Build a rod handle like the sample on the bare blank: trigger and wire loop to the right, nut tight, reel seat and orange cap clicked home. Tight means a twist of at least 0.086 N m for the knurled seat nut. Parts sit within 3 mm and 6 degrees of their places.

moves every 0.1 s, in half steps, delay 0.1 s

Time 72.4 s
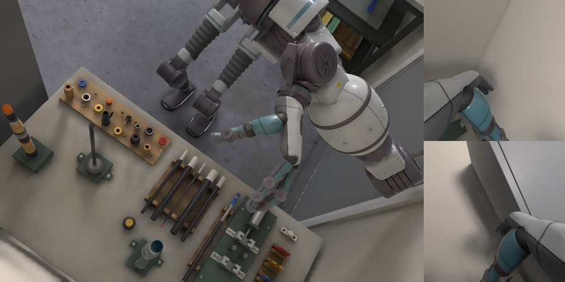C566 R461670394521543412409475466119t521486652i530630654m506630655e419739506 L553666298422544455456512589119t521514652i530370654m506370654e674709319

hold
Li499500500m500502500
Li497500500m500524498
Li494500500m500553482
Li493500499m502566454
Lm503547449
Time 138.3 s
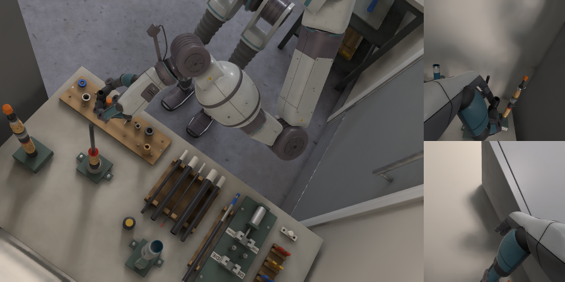C566 R461621394521543412409475466119t521486652i530630654m506630655e425683521 L486725353427567512518502598007t524463633i527426636m509445579e618759353

L497408471500488500500e429460466
L494412465499488498500e433456467
L494438455499490498500e457462471
L494478440500494500500e496478480
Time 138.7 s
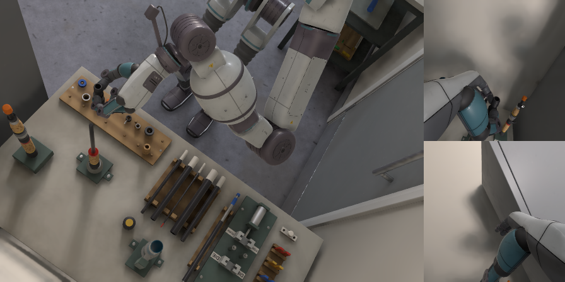C566 R461621394521543412409475466119t521486652i530630654m506630655e425683521 L485705346426567505509503600007t524463633i527426636m509445579e605750346

L494510437e521496490
L494520447e526502496
L497520466
hold
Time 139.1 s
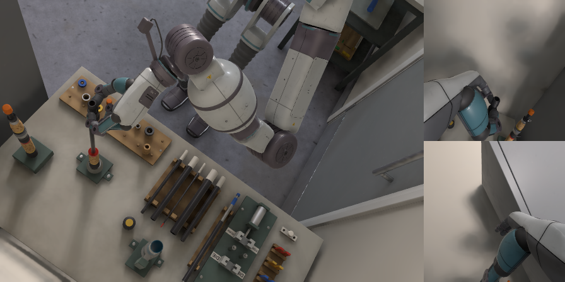C566 R461621394521543412409475466119t521486652i530630654m506630655e425683521 L484707334426567504508502600007t524463633i527426636m509445579e609750344

hold
L498500501
hold
L499504498500498500500
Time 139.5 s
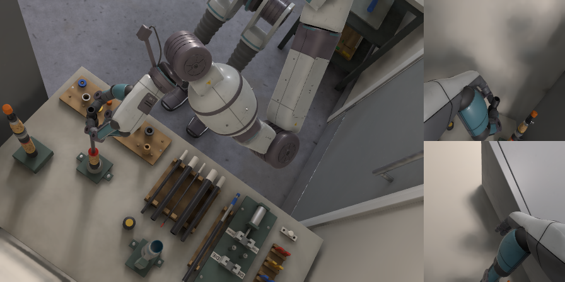C566 R461621394521543412409475466119t521486652i530630654m506630655e425683521 L483707333426567504507503600007t524463633i527426636m509445579e610750345

L497506497
L495508497
L496508498
L498510501
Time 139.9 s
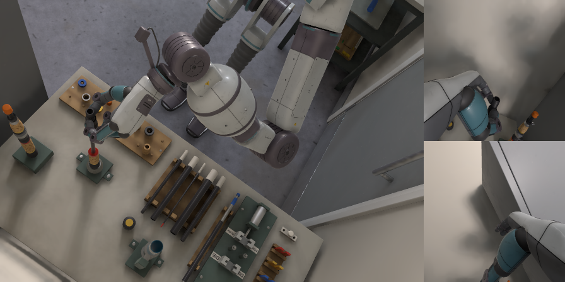C566 R461621394521543412409475466119t521486652i530630654m506630655e425683521 L483709332426567503507503600007t524463633i527426636m509445579e610750345

L500510500
L500510500
L500510500
L500510500
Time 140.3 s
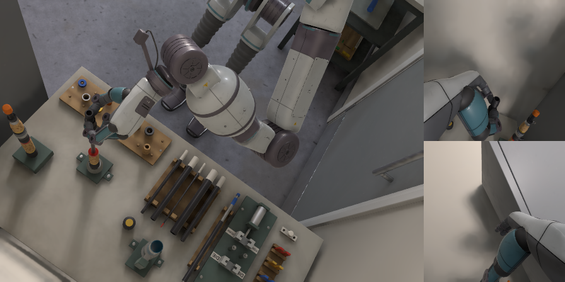C566 R461621394521543412409475466119t521486652i530630654m506630655e425683521 L483711333426567503507503600007t524463633i527426636m509445579e611752346

hold
hold
hold
L501518502500496500500t501484493i503516491m500499500
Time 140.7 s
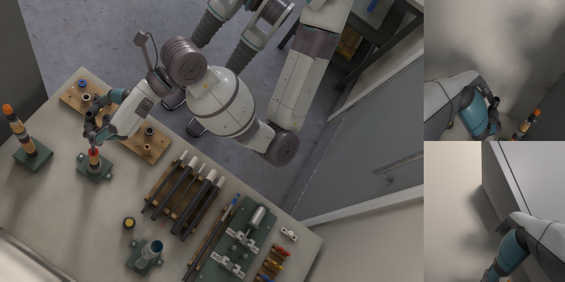C566 R461621394521543412409475466119t521486652i530630654m506630655e425683521 L483712333426567503507503600007t524463633i527426636m509445579e611752347

L501538502500490500500t502482492i504518490
L500550503500480500500t502480491i504519489e501524526
L500554503500470500500t502480491
L501558502500466500500
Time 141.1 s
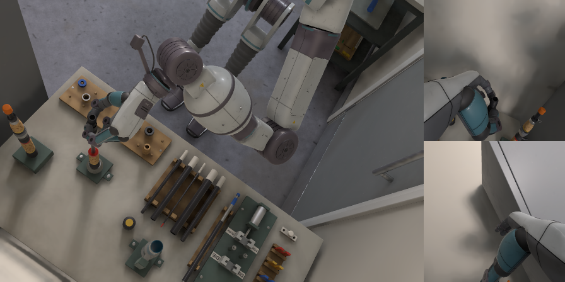C566 R461621394521543412409475466119t521486652i530630654m506630655e425683521 L482720333426567495496502600005t524461633i529429636m509444579e610757352

L504560505500466500500
L504558505500464500500e477528538
L504558505499464498500
L505558506499464498500
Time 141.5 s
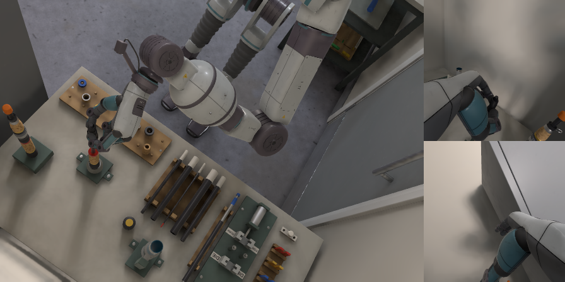C566 R461621394521543412409475466119t521486652i530630654m506630655e425683521 L483733332429567477470502596005t523461634i527428636m509444579e605763361

L504558507500464500500
L504560507500464500500e471520540
L502558506502466499500
L502556506502466499500
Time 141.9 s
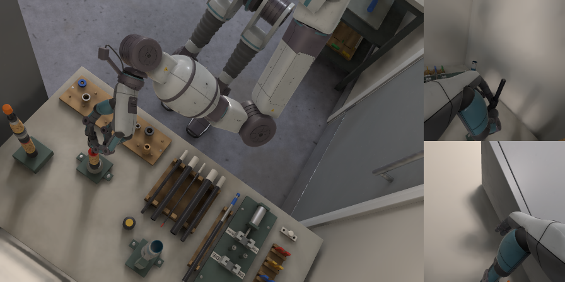C566 R461621394521543412409475466119t521486652i530630654m506630655e425683521 L483745332438567459447502585005t524461634i527428636m509444579e599768370

L502556506500466500500
L502550506499474498500e481510530
L502538506500486497500e490506516
L504520505502494499500e498504510
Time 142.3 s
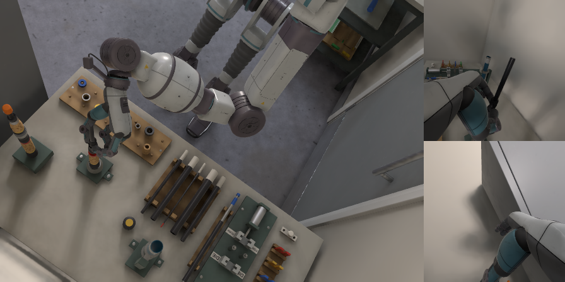C566 R461621394521543412409475466119t521486652i530630654m506630655e425683521 L483756332448567447431503572005t524461634i527428636m509444579e594770376

L504510505e500504506
Le501502502
L504502505500500500500
L500500500
hold
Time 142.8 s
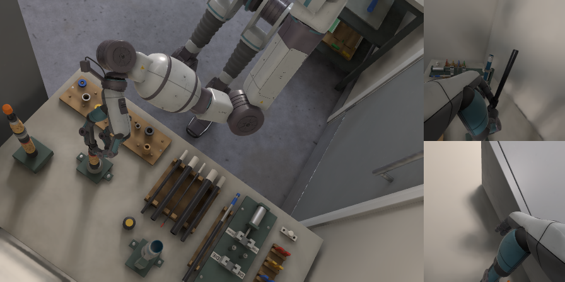C566 R461621394521543412409475466119t521486652i530630654m506630655e425683521 L483758332449567446429503571005t524461634i527428636m509444579e594771377

hold
hold
L500500500
hold
hold
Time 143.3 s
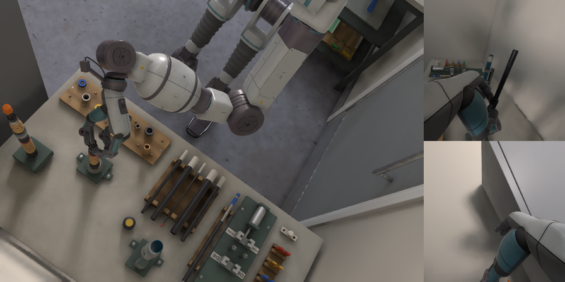C566 R461621394521543412409475466119t521486652i530630654m506630655e425683521 L483758332449567446429503571005t524461634i527428636m509444579e594771377

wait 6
L501500502t502489495i502510494
L503502503t500499500i500501500
L504504505t500501500i500499500
hold
Lt499501500i500499500
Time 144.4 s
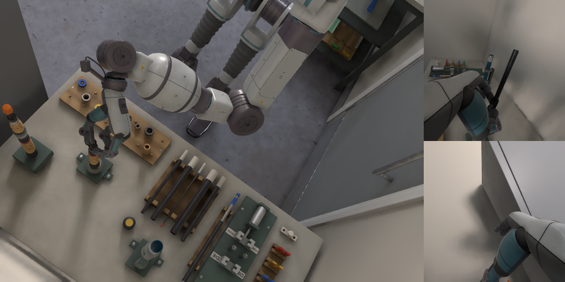C566 R461621394521543412409475466119t521486652i530630654m506630655e425683521 L484758332449567446429503571006t524462634i527427637m509444579e594771377

Lt499501500
Lt499505499i499496499
Lt499508500i498490498m500501506
Lt500506499m500500507
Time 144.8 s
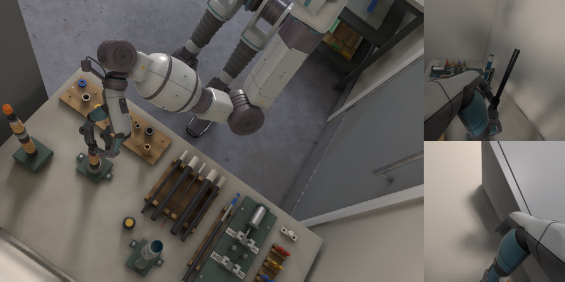C566 R461621394521543412409475466119t521486652i530630654m506630655e425683521 L484758333449567446429503571013t524467634i526422636m509445580e594771377

Lt501500500i499496500m500500507
Lt501496499m500500507
Lt500496500i500502500m500501506
Lm500501505
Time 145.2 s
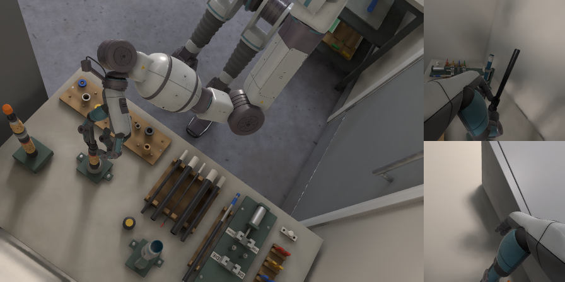C566 R461621394521543412409475466119t521486652i530630654m506630655e425683521 L484758333449567446429503571014t524466633i526418635m509445590e594771377

hold
L500500500500504500500
L500500500500510500500m500500501
L502500499500518500500
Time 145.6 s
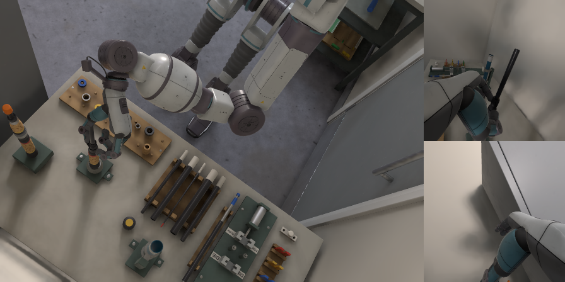C566 R461621394521543412409475466119t521486652i530630654m506630655e425683521 L484758333447567448432503573013t524465633i526419635m509446592e596771377

L503500497500528500500
L505500496500532500500e561496470
L503500497500534500500
L502500496500536500500
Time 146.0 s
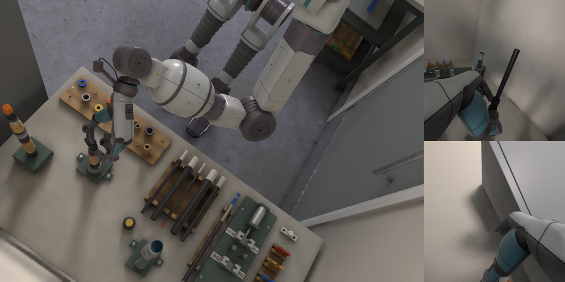C566 R461621394521543412409475466119t521486652i530630654m506630655e425683521 L484758333437568461450503586012t524465633i526419635m509446593e607770371

L500500497500536500500
L500498497501534502500e561484464
L502500496501534502500
L502500496498536501500
